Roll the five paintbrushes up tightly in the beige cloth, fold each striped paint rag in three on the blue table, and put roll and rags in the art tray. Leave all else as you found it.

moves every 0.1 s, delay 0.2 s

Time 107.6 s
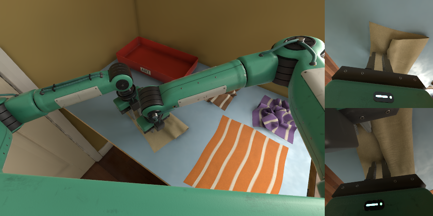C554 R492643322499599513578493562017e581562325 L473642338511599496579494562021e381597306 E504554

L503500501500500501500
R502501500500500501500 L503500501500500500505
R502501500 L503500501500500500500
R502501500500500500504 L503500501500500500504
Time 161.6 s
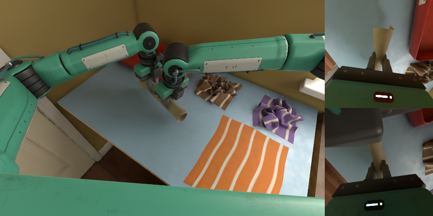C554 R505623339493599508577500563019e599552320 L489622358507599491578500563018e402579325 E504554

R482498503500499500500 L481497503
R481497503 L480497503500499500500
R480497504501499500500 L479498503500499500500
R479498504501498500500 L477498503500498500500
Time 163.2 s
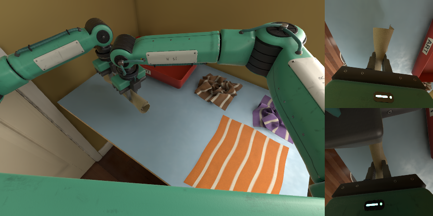C554 R469622347493599507572500570019e564555327 L451621365507599493572500570018e376576311 E504554

R489504518 L487504517
R498507517501499500500 L497507517501499500500
R506508515502500499500 L506508515502499499500
R511509514503500498500 L511510514503499498500
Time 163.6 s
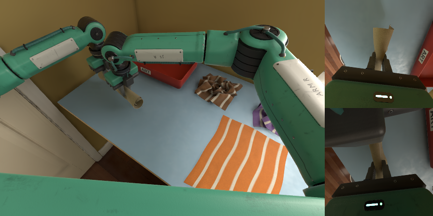C554 R463624354493599507570500571019e556556326 L445623371508599493570500571018e375576309 E504554

R513510515503500497500 L513510514503500498500
R513511514503500497500 L513510513504500497500
R513510513504500497500 L512510512504500497500
R512509511504500497500 L512510511503500497500
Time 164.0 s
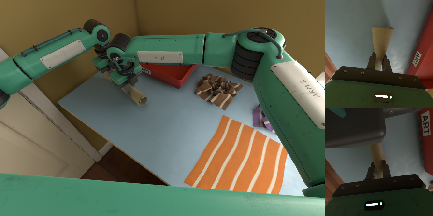C554 R467629361497599511569495572019e556558326 L449628378511599497570494572018e379579312 E504554

R512508510504500497500 L512509510503500497497
R512508510503500497500 L512507510503500497500
R511507509503500498500 L511506509503500498500
R510505509503500498500 L510505509503500498500e508502505
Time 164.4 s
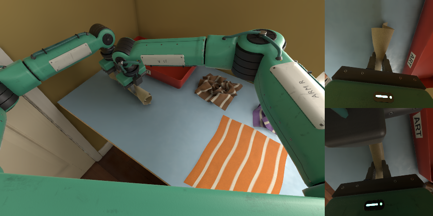C554 R472633366501599516569488571019e557559326 L454632383516599501569488571018e382582314 E504554

R510504508502500498500 L510504508503500498500e508502505
R510503508502501498500 L509503508502500498500e508502505
R509503507 L508503506501500498500
R505501504501500499500 L505501503501500499500
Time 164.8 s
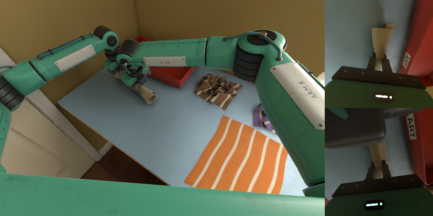C554 R475635369503598518569484571019e557559326 L457634387518598504569484571018e384582315 E504554

hold
hold
hold
R501499499 L501499499
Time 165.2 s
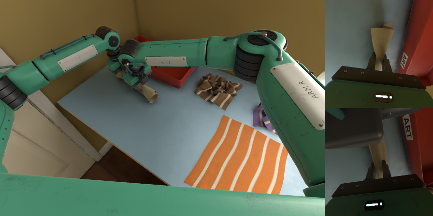C554 R477636371505598520568483571019e558559326 L459635388520598505569483571018e386582316 E504554

hold
R502499499 L502499499
hold
R502499499
hold
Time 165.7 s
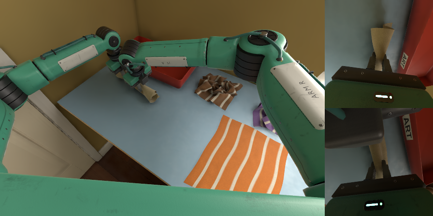C554 R477636371505598520568483571019e558559326 L459635388520598505569483571018e386583316 E504554

L501498499
hold
R500496498499500501500 L501496498499500501500
R499493497497501503500 L500493497497500503500
R498489496496501505500 L499489496496501504500
R498487495495501506500 L498487495495502505500
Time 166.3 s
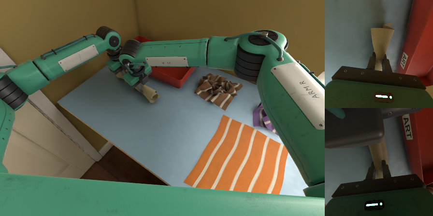C554 R477635371504598519569484571019e559559326 L459635388519598504569484571018e387582317 E504554

R496486494494502506500 L497486494494502506500
R495486492493502507500 L496485494493501508500
R494485491493502508500 L495484493492502508500
R494485490492502508500 L495485492492502508500
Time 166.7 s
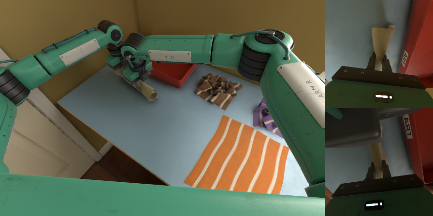C555 R476631369497599512571494570019e561559326 L458630387512599497571493570018e389579318 E504554

R492486489492502508500 L493486491492502509500
R491487488492503509500 L492486489492502509500
R490488486492503509500 L491486488492503509500e509487507
R490489485492503509500 L491488488492503509500e508482507
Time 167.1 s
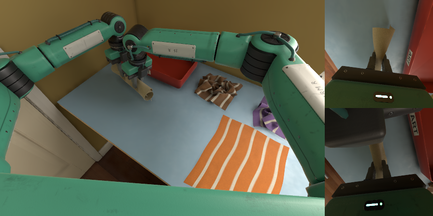C554 R473625366486599501573509568019e564560326 L456625384500599486573509568018e393575322 E504554

R490490486492502509500 L492489488493502509500e507478507
R491492486492501509500 L492492488493502509500e508479507
R491493487493501508500 L492493488493501509500e508481506
R491495487493501508500 L492494488493501508500e509483506
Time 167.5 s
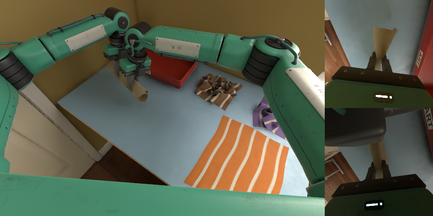C554 R468622360473596491573526563019e567563326 L452621379487596475573526563018e395568324 E504554

R492496488494501508500 L492495489494501507500e508486505
R494497489495500507500 L494497490495500507500e506488503
R496498492496500504500e501508499 L496498493496500505500e507493504
R499498496498500502500
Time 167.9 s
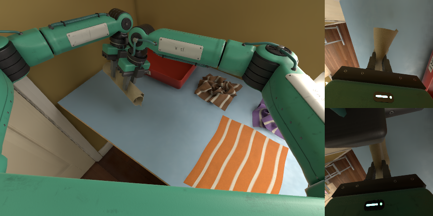C554 R464620356462591482570541559019e569568326 L448620375476591466570540558018e397561326 E504554

L500497499
hold
hold
hold
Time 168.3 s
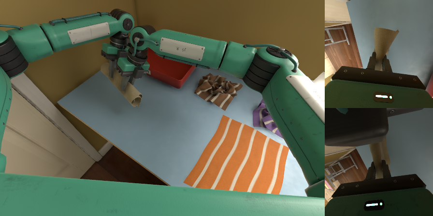C554 R463619354459589479568545557019e569569325 L447618373472588463569546557018e398558326 E504554

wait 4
R498503496499500501500 L498503497500500501500
R496508495498500502500 L496508495499500503500e504500502
R498511496498500503500 L498511497498500503500e509497504
R502511500498500503500 L503510501498500502500e514496506
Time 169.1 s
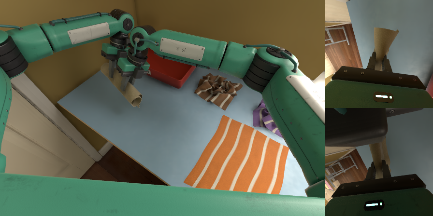C554 R463620354458588479568546557019e569569325 L447619373472588463568546557018e398559326 E504554

R507509505 L507509505e517496507
R510508508499500501500 L510508508499500501500e521495508
R512505509 L512505510500500501500
R514504510 L514503510
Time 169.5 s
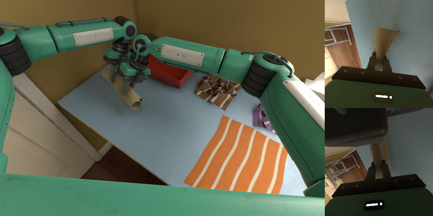C554 R463625354455586477567550556019e570574325 L447624373469586460567550555018e401557328 E504554

R514502510 L514502510
R513503510 L513504510501499499500
R513504510501499499500 L513505510502499499500
R512505510502499498500 L512504510502499498500
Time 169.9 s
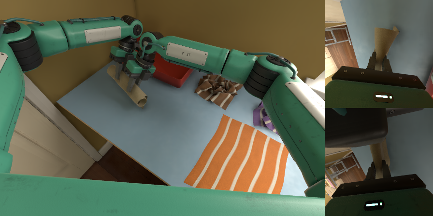C555 R468626359455586476567550555019e573575324 L452625378468586460567550555018e411556331 E504554

R512504509502499497500 L512504509503500497500
R511504509503499497500 L510504508503499497500
R510504508503499497500 L509504507503499497500
R509504506503499497500 L509504506503499497500
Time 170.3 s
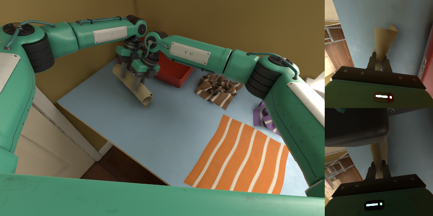C555 R473628363457588477567547557019e573574324 L457627382471588462568547557018e415558332 E504554

R506502503 L506502503
R502500501501500499500
hold
hold
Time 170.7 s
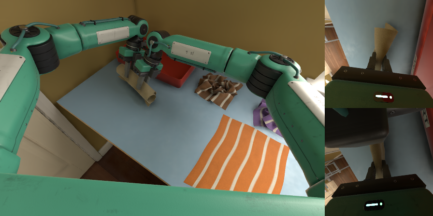C555 R476630366461590480568543559019e573573324 L460629385475590464569543559018e417559333 E504554

hold
R502500500502500498500 L502500500502499498500
R504501502504499496500 L503502501504499496500
R504502503505499494500 L504503502505499494500
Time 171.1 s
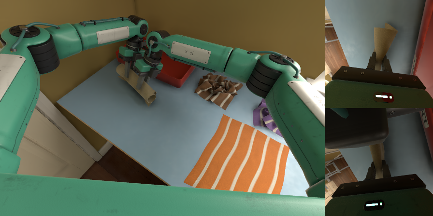C555 R476630366462591481569541560019e573573324 L460629385476591465569541560018e416559332 E504554

R504503503506499493500 L504503503506499493500
R505503504508499492500 L504503503508498491500
R506503505509498491500 L505503503509498490500
R506503504510498490500 L505504503510498489500
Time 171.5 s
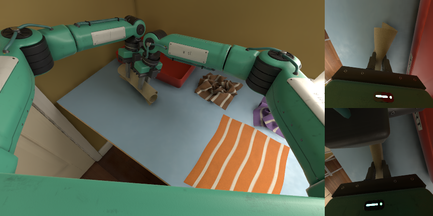C555 R478632368470595487571531563019e572571325 L461631387484595472571531563018e413560332 E504554

R506503504510498489500 L505504503510498489500
R505503504511498488500 L504504502511498488500
R505503505512498487500 L504503502512498487500
R505503504513498487500 L504503502512498487500
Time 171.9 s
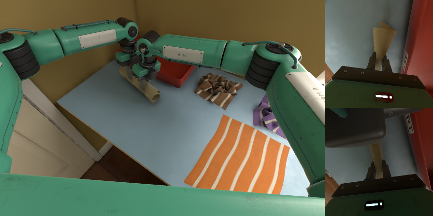C555 R480634370485599500572511568019e569566326 L463633388499599485572511568018e403561328 E504554

R505502503512499489500 L504502502511498489500e480505490
R504502501507499493500 L503502500507499493500
R502501500502500498506 L502501499503500497506
R501501500500500500500 L501501499
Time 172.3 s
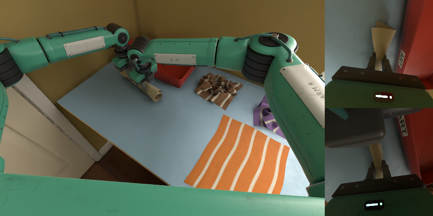C554 R482636372502599517570487570019e564560326 L464635390516599502570487570018e392564323 E504554

R501501500500500500508 L500500500500500500509
L500500499
R501500498500500500510 L500500499500500501510
R501500499 L501500499
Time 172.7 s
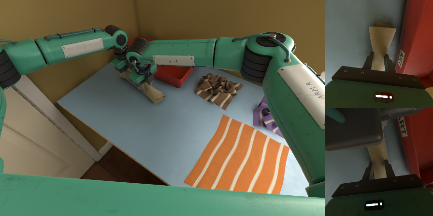C555 R482637372503599517570486570033e563560326 L464636390518598503570485570032e390565322 E504554

R501500499500500500510 L501500499500500500510
hold
R501499499500500500510 L500498499500500500510
R501498499
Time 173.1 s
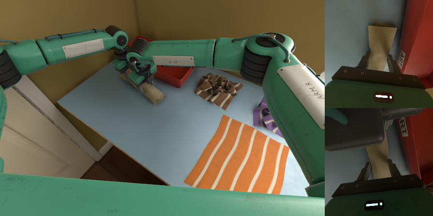C554 R482637372503599517570486570053e563560326 L464636390517598503570486570052e391565323 E504554

R501497499500500501507 L501497499500500500508
R501496499 L501496499
R501494499 L501493499
R500487498 L500487498
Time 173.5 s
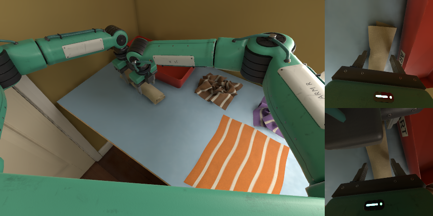C554 R482636372502599517570487570070e563560326 L464636390517598502570486570070e391565323 E504554

R499481497 L499482497
R499478496 L498478496
R499479495 L499478496
R499478496 L500478496
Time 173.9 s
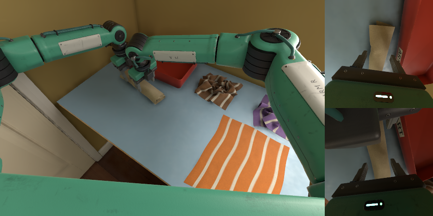C554 R481630372502599517570487570070e564557327 L464629389517598503570486570070e389562322 E504554

R499480496 L500480497
R500487497 L500486497
L500494498
R501499499
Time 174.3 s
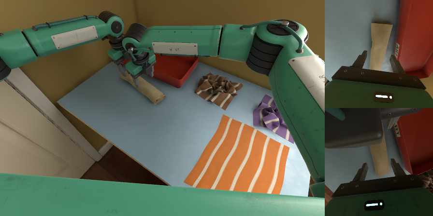C554 R481623371502599517570487570070e564553327 L463622388517598503570486570070e388560321 E504554

hold
R501500499500500500509 L501501500500500501508
R504507500496501500500 L501507502499500505500e514498508
R506516502491501501513 L502515505499499509508
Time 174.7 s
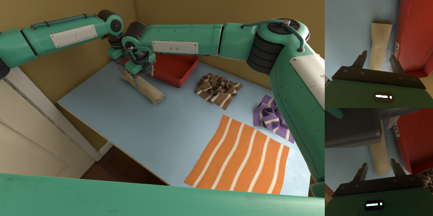C554 R481623370502599517570487570070e565553327 L463622388517598502570486570072e388559321 E504554

R508520503488500502500 L504519508499499512500
R508521503489500502500 L504521508499499512500
R505517502493500501500 L502517504499500508500
R502515499 L500515500
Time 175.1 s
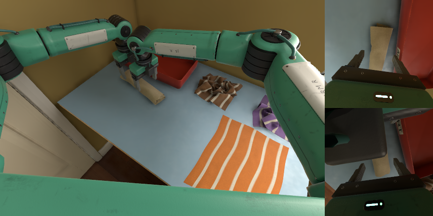C555 R483630372501600504571497571086e564558327 L464629391504600500571497571086e394560325 E504554

R500513498 L499514498
R501514499 L501514499
R501515500 L502514499
R501514499 L501514499
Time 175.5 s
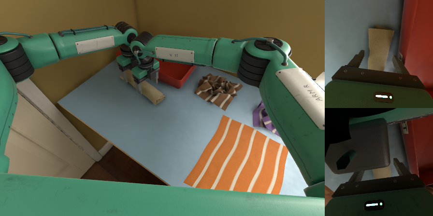C554 R484637372500600499571500571086e563563326 L464636392500600500571500570086e399563327 E504554

R499509497 L499509497
R498503495 L498503495
R497499493 L496499493e496499499
R496498491 L495499491e495497499
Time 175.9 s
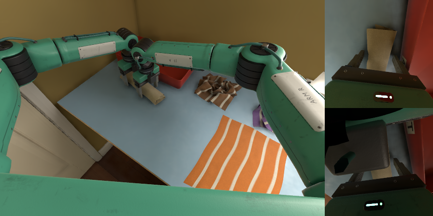C555 R483642371500600500571500571086e562566326 L464641391500600500571500570086e400566327 E504554

R494498489 L494498489
R491498486 L492498486
R489500482 L489499482
R488500480 L487499480
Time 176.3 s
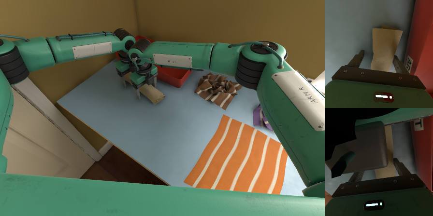C555 R481641368500600500571500571086e562565326 L461640388500600500571500570086e396563325 E504554

R487499477 L486499478
R486499476 L485499476
R484499475 L484499474
R484499474 L484499474
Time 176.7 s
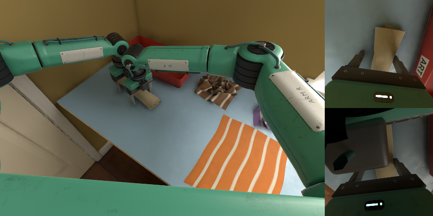C554 R476641360500600500571500571086e560565326 L456640380500600500571500570086e388563321 E504554

R484499474 L484499475e481497487
R486500476 L486499476e482496487
R488500479 L488498479
R489499482 L489498482
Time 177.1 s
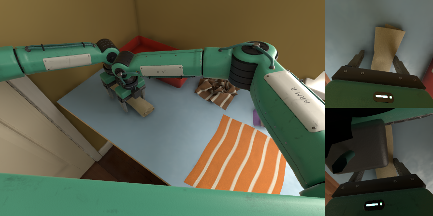C554 R469641350500600500571500571086e557566326 L449640369500600500571500571086e379562315 E504554

R491499485 L491499486
R494499488 L493499488
R496499492 L496499492
R498499494 L498499494
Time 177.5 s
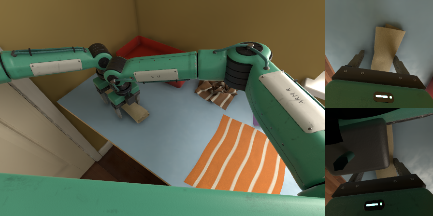C554 R464641343500600500571500571086e553566326 L445640363500600500571500570086e372561310 E504554

R499499497 L499499497
hold
hold
hold
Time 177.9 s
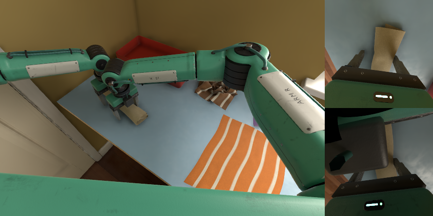C554 R463641341500600500571500571086e552566326 L443640361500600500571500570086e370561308 E504554

R502498500 L503497500
R504496501 L504495501
R504490501 L503489501
R502484500 L502484500
R501481499 L501481499
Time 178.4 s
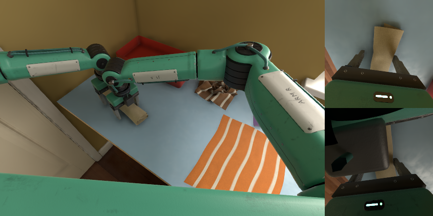C554 R464640342500600500571500571086e553566326 L444639361500600500571500570086e371561309 E504554

R500482498500500500494 L500482498500500500494
R497488496 L497488496
R494496492500500500494 L494495493
R493500490 L492500491500500500494
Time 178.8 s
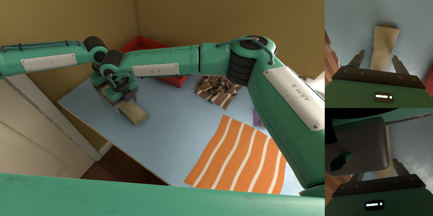C554 R464633342500600500571500571080e554562326 L444632361500600500571500570080e370559308 E504554

R492500490500500500494 L492500490
R492499491 L492499490500500500494
R493500491500500500494 L493500491e494498494
R496503494 L496503494500500500494e497498497
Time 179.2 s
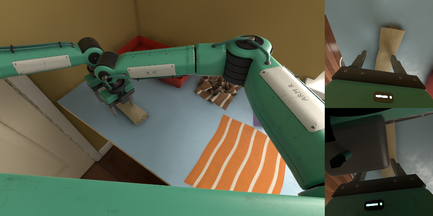C554 R460633338500600500571500571071e551562326 L441632358500600500571500570068e367558305 E504554

R499507497500500500494 L499506497
R501509499 L501508499500500500494
R502508500500500501494 L502509500
R503504502 L503505502500500500494
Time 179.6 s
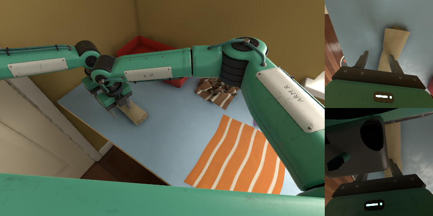C554 R459635336500600500571500571059e549563326 L439634356500600500571500570056e365558303 E504554

R506501505501500500494 L506501505
R509499507 L509499507500500500494
R511499509500500500494 L511499508
R511499509 L511499509500500500494
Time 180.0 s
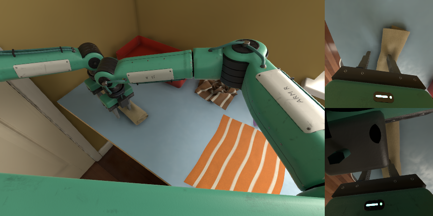C554 R460637338500600500571500571047e550564326 L441636358500600500571500570044e367559305 E504554

R511499509500500500496 L511499509
R511498509 L511499509
R511499510 L511499509
R511499510 L511499510
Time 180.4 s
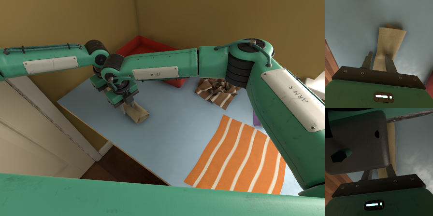C554 R464637342500600500570500571036e553564326 L445636362500600500571500570038e370559309 E504554

R511499509 L511499510
R511499509 L511499509
R511499509 L511499509
R511499510 L511499509
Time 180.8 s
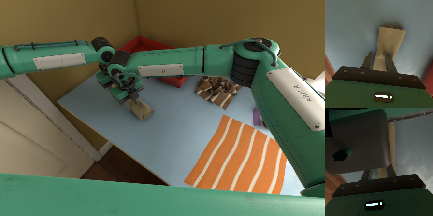C554 R469637346500600500571500571036e557563326 L449636366500600500571500570038e375560312 E504554

R510499509 L510499508
R507499505 L506499505
hold
hold
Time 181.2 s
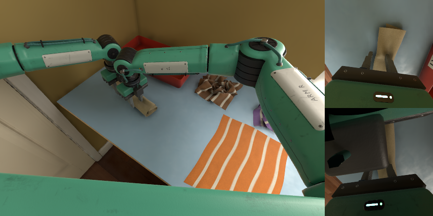C554 R472637350500600500571500571036e560563326 L453636370500600500571500570038e379561316 E504554

hold
hold
R501500499 L501500499
R501501499 L501501499
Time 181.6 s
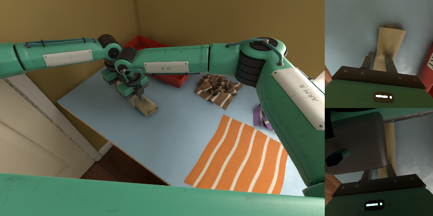C554 R473637350500600500571500571036e560563326 L453636370501600500571500570038e380561316 E504554

R500502499 L501502499
R501502500 L501502500
R503501502 L503501502
R506500504 L506501504
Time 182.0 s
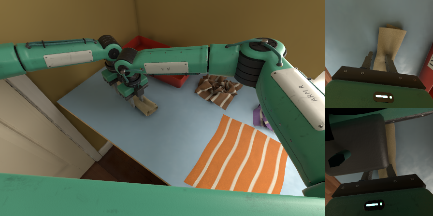C554 R473638351500600500571500571036e560563326 L453637370501600500571500570038e380561316 E504554

R508499506 L508501506
R508499506 L508500506e510497507
R507499506 L507499506e510496507
R507499505 L507499505e511500507
